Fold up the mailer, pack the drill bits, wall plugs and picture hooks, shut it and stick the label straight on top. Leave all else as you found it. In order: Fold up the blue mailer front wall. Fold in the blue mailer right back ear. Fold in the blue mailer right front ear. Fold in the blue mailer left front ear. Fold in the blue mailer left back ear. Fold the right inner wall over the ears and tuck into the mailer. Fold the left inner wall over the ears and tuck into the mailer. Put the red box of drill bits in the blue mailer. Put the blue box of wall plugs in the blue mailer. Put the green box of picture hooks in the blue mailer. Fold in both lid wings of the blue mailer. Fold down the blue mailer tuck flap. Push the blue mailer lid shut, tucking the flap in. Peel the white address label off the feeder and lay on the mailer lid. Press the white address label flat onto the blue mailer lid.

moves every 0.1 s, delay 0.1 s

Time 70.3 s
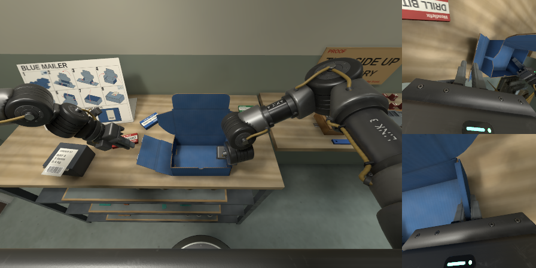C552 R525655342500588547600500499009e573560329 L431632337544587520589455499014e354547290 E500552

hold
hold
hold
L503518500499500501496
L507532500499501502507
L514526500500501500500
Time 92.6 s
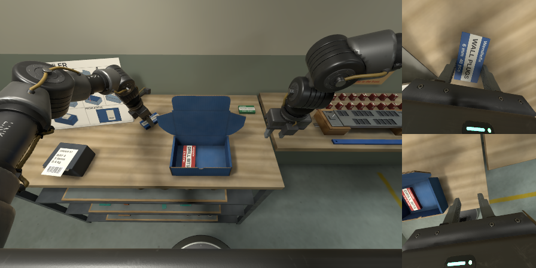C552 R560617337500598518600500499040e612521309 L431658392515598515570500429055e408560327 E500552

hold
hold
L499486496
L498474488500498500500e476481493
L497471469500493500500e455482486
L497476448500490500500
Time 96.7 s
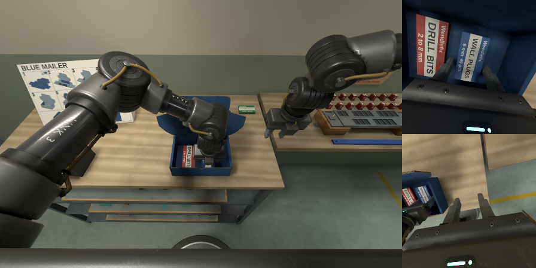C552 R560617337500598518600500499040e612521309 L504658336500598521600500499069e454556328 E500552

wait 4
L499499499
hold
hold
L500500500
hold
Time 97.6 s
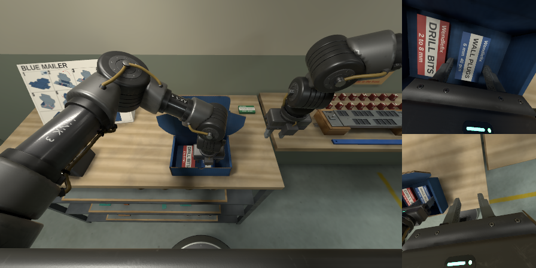C552 R560617337500598518600500499040e612521309 L504657336500598521600500499069e454556328 E500552

hold
R501507520503500500510e500500501 L500477500e498480501
R502513540505500500521e494513509 L499455499e494462501
R503516551507501499500e493519512 L490445498
R503516552508501500515e492520512 L478451496499500500497
R502516552509500500500e491519511 L459463493
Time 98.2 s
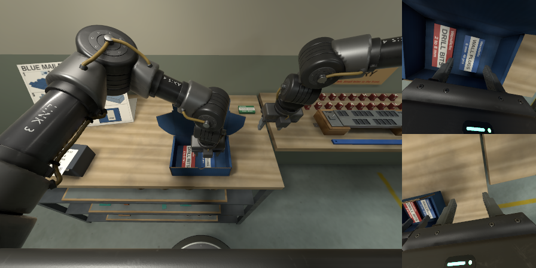C552 R561622353500597524600500498068e610525312 L502641335500598521600500498069e451544328 E500552

R501515553509500500510e489517511 L443473490
R500517552509500500500 L434480490499500500500
R500518551508500499508 L433481493
R499520550508500499500 L433481499498500500497
R498522549508500500508 L434482504e430484483
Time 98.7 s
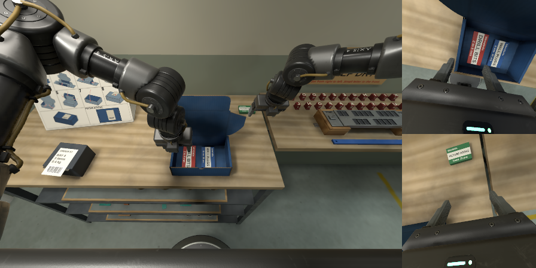C552 R562631378501593537600500498090e604535318 L473628332501598520600499498063e424532328 E500552

R497523548507500500500 L434483511498500501497e431486478
R496524548507501500506 L434483516e433489473
R493525547506500500500e473536512 L435482517498499500497e437493469
R493525543506500500500 L439483514e444493467
R496517527 L461489508499500500497e466496478
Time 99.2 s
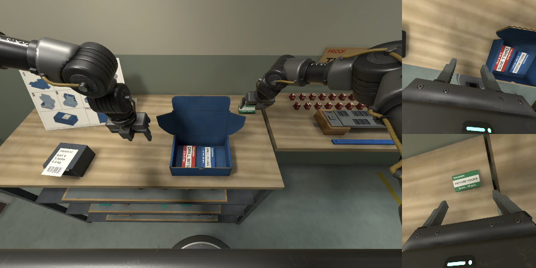C552 R560643402501589546600500498104e592549325 L440619338501598518600499499057e389526317 E500552

Le489499492
R501500502 L500499500500500501497
hold
L501499500500500501497
R499505503 L499500500500500500500
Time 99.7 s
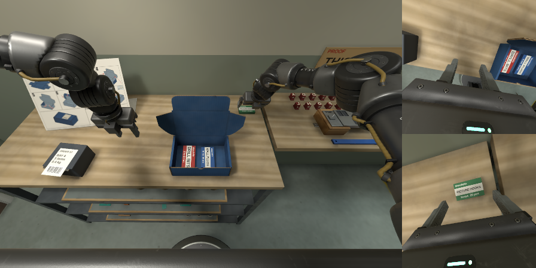C552 R559646407501587549600500498104e586555327 L433617340500599517600500499048e380524311 E500552

R500515508 L499500500500500500497
R501523512500499500500
R502525514 L501500500500500500497
R503523513
R501518511
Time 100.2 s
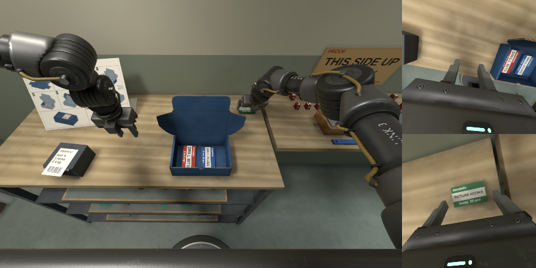C552 R560655412501588548600500499104e580563327 L434617340500599517600500499042e381524311 E500552

R499511507
R499505503
hold
L501500500500500500497
R501500500500500500497 L500500500500500500497
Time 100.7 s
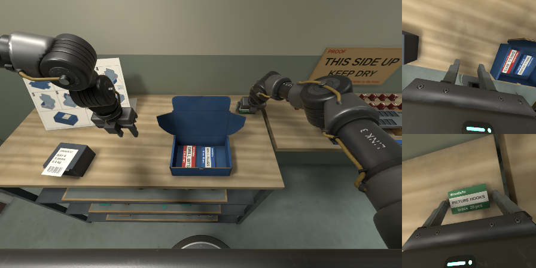C552 R560659415501587549600500499104e574569327 L434617340500599517600500499042e381524311 E500552

hold
hold
R499499500500500500497
hold
R500499500500500500497
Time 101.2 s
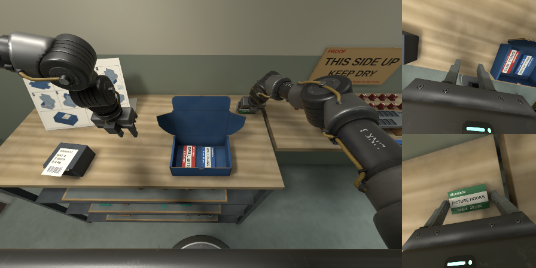C552 R560659415501587548600500499098e574569327 L434617340500599517600500499039e381524311 E500552

hold
R500500500500500500497
hold
R500500499500500500497
hold
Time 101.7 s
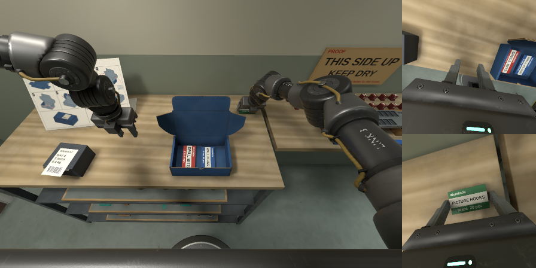C552 R560659415501588548600500499089e574569327 L433617340500599517600500499039e381524311 E500552

R500500500500500500497
R500500500
R500500500500500500497
hold
hold
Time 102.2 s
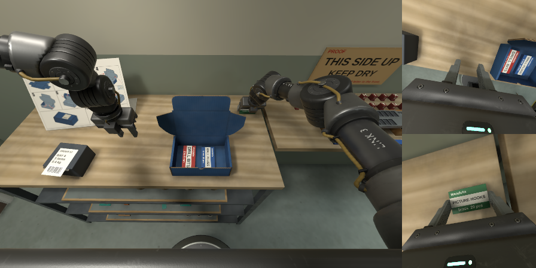C552 R560659415501588548600500499085e574569327 L433617340500599517600500499039e381524311 E500552

R500500500500500500497
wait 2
R501487496
R503476490
R508475473e549473493
R512484453
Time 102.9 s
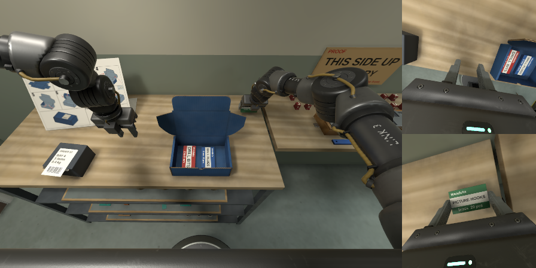C552 R561653412501587549600500499084e579564327 L434617340500599517600500499039e381524311 E500552

R514487442
R514488438
R512486438
R509485438
R505482438e534484480
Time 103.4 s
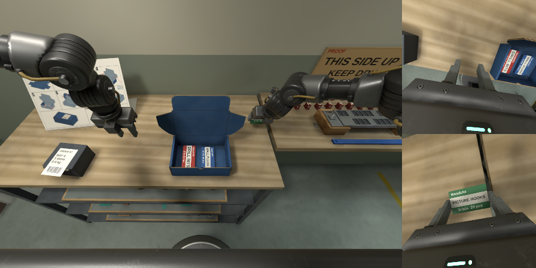C552 R567646383501587549600500499084e607555318 L433617340500599517600500499039e380524311 E500552

R501480438e525481483
R494478440e514480489
R485478443e499481500
R470479450e479481513
R458482459e457478525
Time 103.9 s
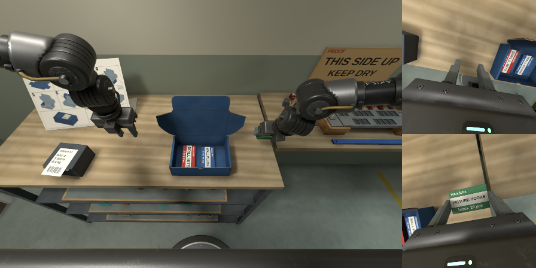C552 R563635354500587549600500499084e617546311 L433617340500599517600500499039e380524311 E500552

R447487470e434474533
R441493479e419478533
R437497488e415485527
R435500494e415490519
R436504498e424496512 L501499499
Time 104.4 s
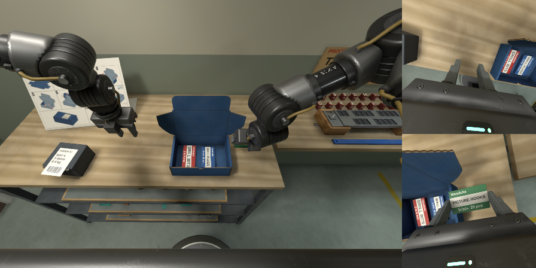C552 R536630342501587549600500499084e586535325 L434617340500599517600500499039e381524311 E500552

R436506501e430502506
R437509504e439508502
R441509506e444510498
R460506504
R482502501
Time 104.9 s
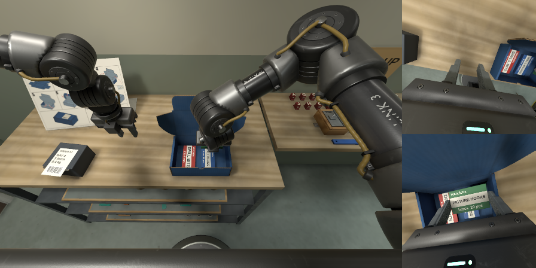C552 R505635344501588548600499498084e552537328 L434617339500599517600500499039e381524311 E500552

R498500500
hold
hold
hold
R499514500
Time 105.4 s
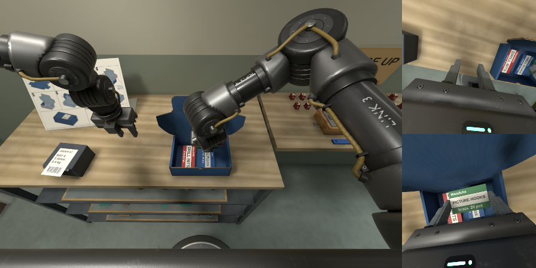C552 R503635344501588548600500499084e547538328 L434617340500599517600500499039e380524311 E500552

R500529500
R501538500
R501536500
R500529500
R500520499501500500514
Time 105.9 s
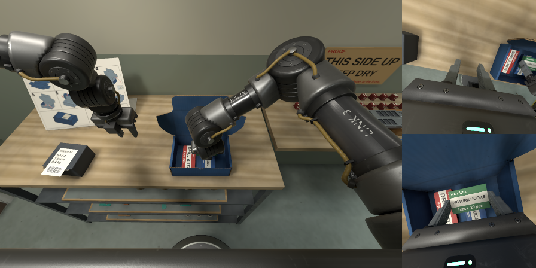C552 R503650344501588548600500499084e547549328 L434617339500599517600500499039e380524311 E500552

R500509499
R500503499
hold
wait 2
R500499500
R500495500e501493500 L500495500e500496500
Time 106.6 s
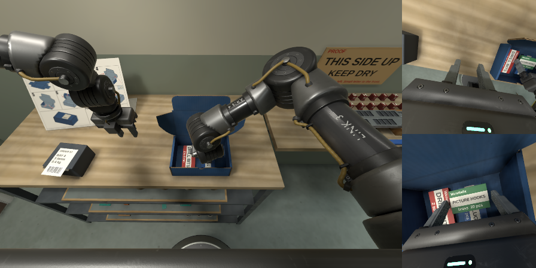C552 R503653344501587549600500498098e546554328 L434617339500599517600500499039e381524311 E500552

R500487500e500485500 L500487500e500488500
R500478500e501478500 L500478500e500479500
R500473499e501474500 L500473499e500475499
R501472499e501473500 L500472499e500474499
R500474499e501474500 L500474500e500475499
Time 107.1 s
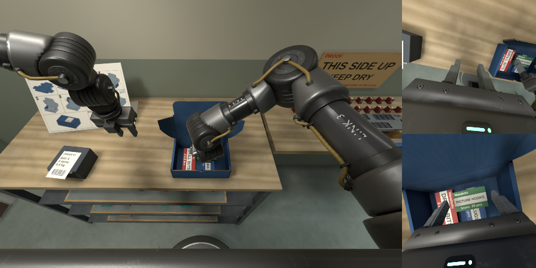C552 R503652344501587549600500498098e546553328 L434616340500599517600500499039e380524311 E500552

R500477500e501476500 L500476501e500476500
R500483500e500481500 L500482500e501480502
R500490500e500488500 L501490500e501488502
Re500497501
L500501500
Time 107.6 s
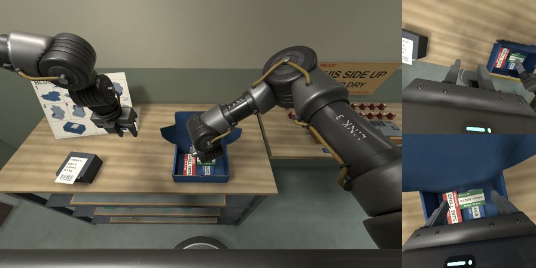C552 R503654344501587549600500498098e546554329 L434617340500599517600500499039e381525311 E500552

hold
hold
L500499499
R506493498499497500496 L503499501500504500500
R518476495498491499500 L509500505500514501500
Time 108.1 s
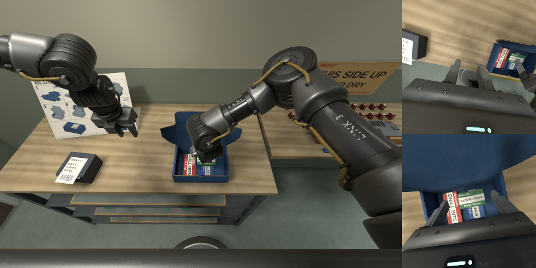C552 R503653344501587549600500499098e546554329 L434617340500599517600500498039e381525311 E500552

R530460493497484497492 L515502510499523501503
R537453494496479496500e556452499 L519502511499527501500
R538453497495476495493 L520502511499528501500
R535457502494473494500 L519501511500528501500
R531464507493471494493 L517502511500528501500
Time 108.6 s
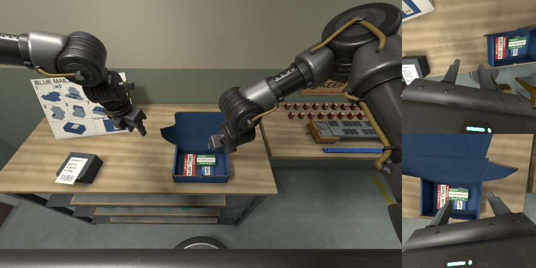C552 R518634341492590542595494530081e568536328 L441618344505599514591501458042e384526314 E500552

R527471512493470494500 L516502511499528501500e513499507
R522480516494470494492 L517503511499528501500e516498508
R517488519494470494500 L517502512499528501500
R513493521494470494493 L517503511499528501500
R510497520494470494500 L516503511499528501500
